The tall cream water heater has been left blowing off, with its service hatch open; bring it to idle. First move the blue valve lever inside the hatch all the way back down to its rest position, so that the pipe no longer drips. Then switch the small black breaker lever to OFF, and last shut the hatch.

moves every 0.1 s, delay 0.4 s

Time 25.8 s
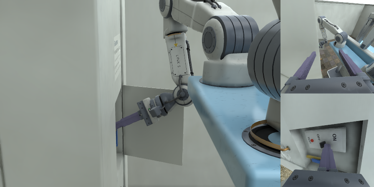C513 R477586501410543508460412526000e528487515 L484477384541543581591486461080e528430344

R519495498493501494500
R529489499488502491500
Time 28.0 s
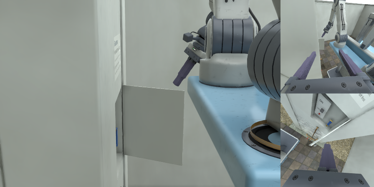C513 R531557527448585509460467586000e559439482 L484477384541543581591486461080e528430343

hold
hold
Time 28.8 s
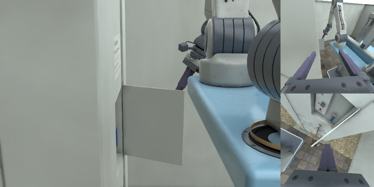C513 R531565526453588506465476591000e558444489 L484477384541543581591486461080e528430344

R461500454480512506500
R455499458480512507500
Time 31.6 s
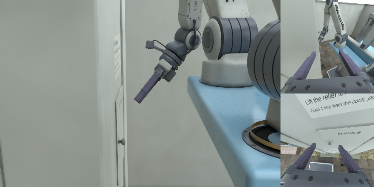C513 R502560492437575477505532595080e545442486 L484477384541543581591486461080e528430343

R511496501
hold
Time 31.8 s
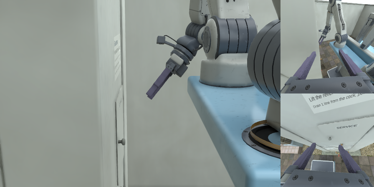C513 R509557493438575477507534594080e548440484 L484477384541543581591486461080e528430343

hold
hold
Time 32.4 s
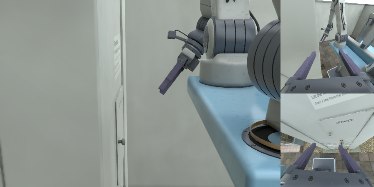C513 R516554493439576477509535593080e554438480 L484477384541543581591486461080e528430344

hold
hold
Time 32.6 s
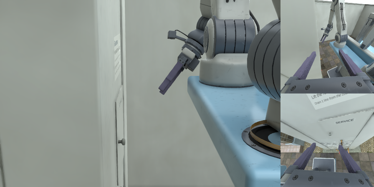C513 R516554493439576477508535593080e554438480 L484477384541543581591486461080e528430344

hold
hold
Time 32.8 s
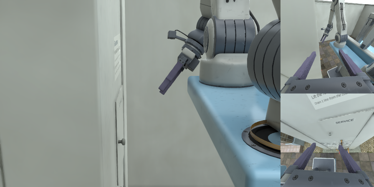C513 R516554493439576477508535593080e554438480 L484477384541543581591486461080e528430344

hold
hold
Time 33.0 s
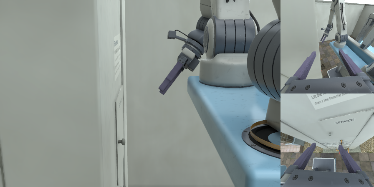C513 R516554493439576477508535593080e554438480 L484477384541543581591486461080e528430344

hold
hold
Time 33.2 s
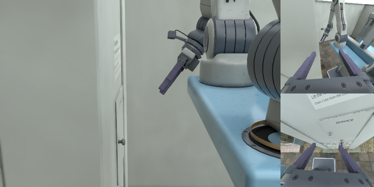C513 R516554493439576477508535593080e554438480 L484477384541543581591486461080e528430344

hold
hold
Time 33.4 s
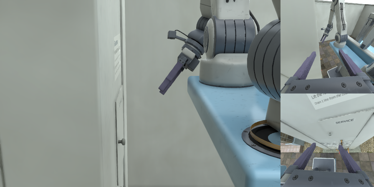C513 R516554493439576477508535593080e554438480 L484477384541543581591486461080e528430344

hold
hold
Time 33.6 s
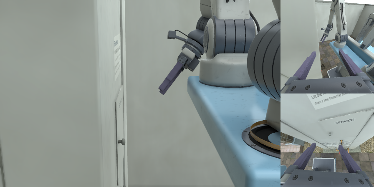C513 R516554493439576477508535593080e554438480 L484477384541543581591486461080e528430344

done
